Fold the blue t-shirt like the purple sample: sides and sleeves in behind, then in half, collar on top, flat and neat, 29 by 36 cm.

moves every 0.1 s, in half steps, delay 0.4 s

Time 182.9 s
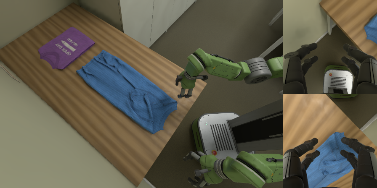C565 R554676336500600500506500400055t518464646i518536647m482535647r482465646e628637341 L553673239464593495487500599061t518539647i518462647m482461647r482539647e649640244

hold
hold
hold
hold
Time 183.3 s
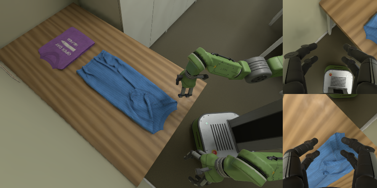C565 R554676336500600500506500400055t518464646i518536647m482535647r482465646e628637341 L553673240464593495486500599061t518539647i518462647m482461647r482539647e649640244

hold
hold
B500504495
B499512487
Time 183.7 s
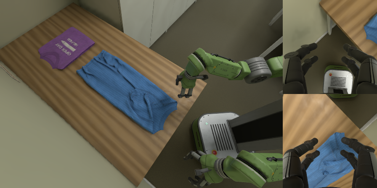C565 R554676336500600500506500400055t518464646i518536647m482535647r482465646e628637340 L553672240464593495486500599061t518539647i518462647m482461647r482539647e649640244

B498522476
B497532467
B497540458
B496547451
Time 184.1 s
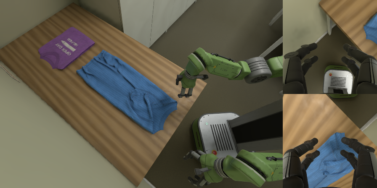C565 R555677337500600500505500400055t518464646i518536647m482535647r482465646e628637340 L553672241464593495487500599061t518539647i518462647m482461647r482539647e649640244

B496553444
B497559438
B497563432
B497566429
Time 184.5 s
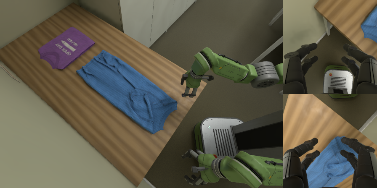C565 R562676337500600500495500400055t518464646i518536647m482535647r482465646e635637334 L550672241463593499498500600061t518539647i518462647m482461647r482539647e646640236

B497568427
B497569427
B497568427
B497566429
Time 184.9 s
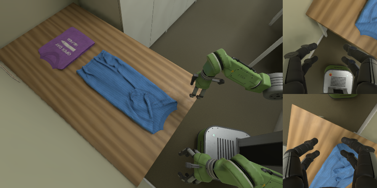C565 R576676335500600500474500404055t518464646i518536647m482535647r482465646e647637315 L544673244464593507519500598061t518539647i518462647m482461647r482539647e636640217

B497563433
B497558438
B497553443
B497546450
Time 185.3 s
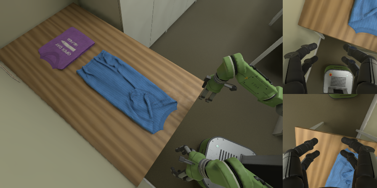C565 R589676329500600500454500411055t518464646i518536647m482535647r482465646e655637296 L539672248466593514539500592061t518539647i518462647m482461647r482539647e623640202

B497539459
B497530468
B498521477
B499513486
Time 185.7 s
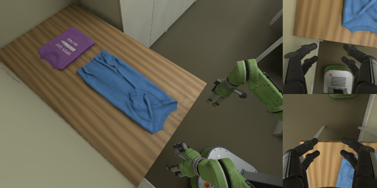C565 R599676324500600500439500420055t518464646i518536647m482535647r482465646e658637279 L535673251469593520554500584061t518539647i518462647m482461647r482539647e611640193

hold
hold
hold
hold
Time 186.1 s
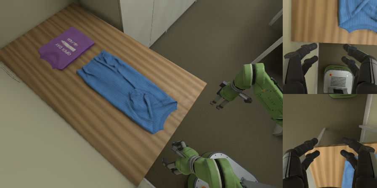C565 R602676321500600501434500425055t518464646i518536647m482535647r482465646e658637272 L534673253471593522560500580061t518539647i518462647m482461647r482539647e605640189

hold
hold
hold
hold
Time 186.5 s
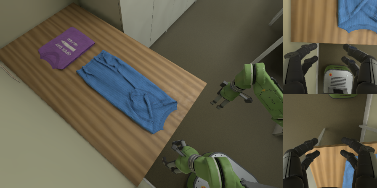C565 R603676321500600500434500425055t518464646i518536647m482535647r482465646e658637272 L534673254471593522560500580061t518539647i518462647m482461647r482539647e605640189

hold
R502498499
hold
Re497504502 L502496499e497506502
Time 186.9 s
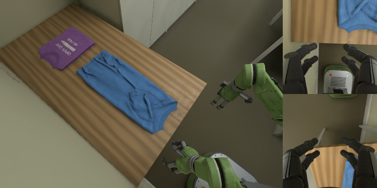C565 R603676321500600500434500425055t518464646i518536647m482535647r482465646e658637272 L534673253471593522560500580061t518539647i518462647m482461647r482539647e605640189

R502498499e496508505 Le495512506
Re496508505 Le493516507
R502496499e496504505 Le495512506
Re498502504 Le496506505
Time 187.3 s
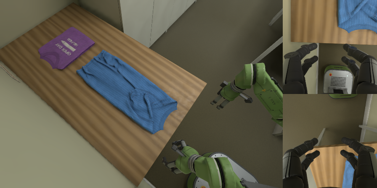C565 R603676321500600500434500425055t518464646i518536647m482535647r482465646e658637272 L534672254471593522560500580061t518539647i518462647m482461647r482539647e605640189

Re498502504 Le498504504
hold
Re498500504 Le498502504
hold
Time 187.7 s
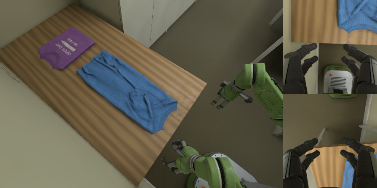C565 R603676321500600500434500425055t518464646i518536647m482535647r482465646e658638272 L534672254471593522560500580061t518539647i518462647m482461647r482539647e604643190

hold
hold
hold
hold
hold
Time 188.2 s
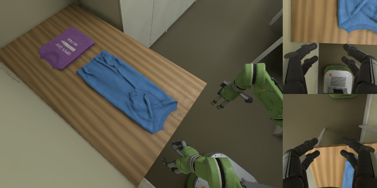C565 R603676321500600500434500425055t518464646i518536647m482535647r482465646e658638272 L534672254471593522560500580061t518539647i518462647m482461647r482539647e604643190

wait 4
R502498499
hold
hold
R487498502503494500500t500504500i500496500m500496500r500504500 L496498508498506501500t500496500i500504500m500504500r500496500
R473498504506488501500t500505500i500495500m500495500r500505500e480492507 L490498517496510505500t500491500i500510500m500510500r500490500
R463500507506484501500i500495500m500495500e477488506 L487500524495514506500t500496500i500506499m500506499r500495500
R460500506506484501500t500505500i500495500m500495500r500505500 L487500526496516505500t500486497i500521495m500521495r500480496
R457500506508482501500t500508499i500489498m500489498r500511498 L485502528495516506500t500497500i500503500m500503500r500497500
R456500507508480501500t500502500i500498500m500498500r500502500 L484500529496518508500t500494499i500507499m500507499r500492499
R454502508508478501500t500507499i500489498m500489498r500510498 L484502529496520508500t500502502i500495502m500495502r500504502
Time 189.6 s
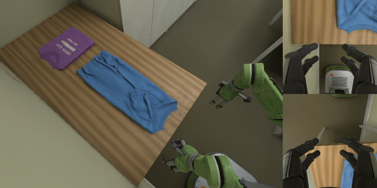C565 R599676322500600502438502422048t518468646i518532647m482532647r482468647e655637273 L532672256470593522564503577050t518533647i518467647m482466647r482534647e602643193

R453502509510478500500t500498501i500503501m500503501r500497501 L484502529494520509500t500501501
R451502507511476502500 L483504532493522510500i500496501r500503501
R450502509511474502500 L481504533493522510500
R450504509511474502500 L481506533494524509500
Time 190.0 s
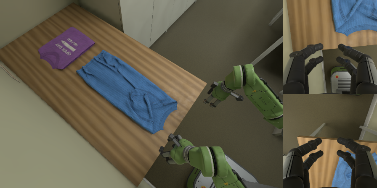C565 R589676324499600507449506414036t518474646i518525646m482525646r482475646e649636275 L529673262469592522573509568034t518527646i518476646m482475645r482525646e598642197

R450504509511472502500 L481508533494524509500
R449506507512472504500 L481508533493526510500
R450508509512470504500 L481508533491526511500
R450510509512470504500 L481510533491528511500
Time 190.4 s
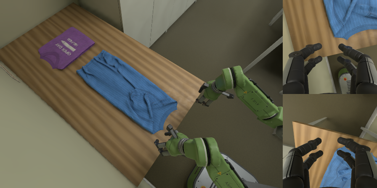C565 R580677325497599513463511408038t518473647i518527647m482527647r482473646e644635275 L525674268466592522581516557039t518528647i518473647m482472646r482528647e596641201

R453510509512470504500 L483512532493528510500
R455510510514468502500 L483514532494528512500
R455510510514468502500 L484514529492528513500
R457512508514468502500 L485516528491530511500
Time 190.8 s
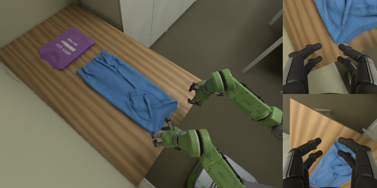C565 R569679328493598520483519403039t518472647i518528647m482527647r482473647e638634276 L520676276464591523588525539039t518528647i518472647m482472646r482528647e592640206

R461514508514468502500 L485516528491530511500
R466514507513468501500 L486518525492528513500
R466516507513468501500 L486518522492528513500
R469514508512466504500 L488520518491530511500
